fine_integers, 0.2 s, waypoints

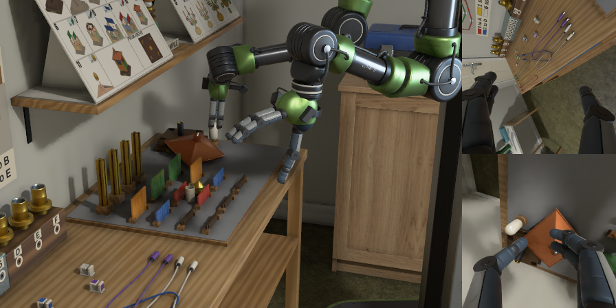R 543 -252 126, 10 -26 -96, 1 97 -26, 35, tips 0 -27 145, 12 25 147, -12 25 147. L 461 419 279, 64 29 -71, -65 -29 -71, 126, tips 0 75 145, 12 -74 147, -12 -74 147. Base. Camera 553 1686 790, -3 -93 -37, -100 3 0
54335,-25152,12626,25,30172,-4029,3486,0,-2675,14549,1151,2496,14663,-1151,2547,14672,46142,41923,27922,-20384,13228,-5478,12610,0,7518,14543,1152,-7409,14653,-1151,-7409,14653,0,0,0

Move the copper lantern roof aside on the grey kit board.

58311,-22829,11704,-1519,29677,-3779,3607,0,-2694,14560,1151,2634,14657,-1152,2637,14644,46118,41920,27929,-20386,13234,-5471,12610,0,7520,14542,1152,-7410,14652,-1151,-7410,14652,6,13,2
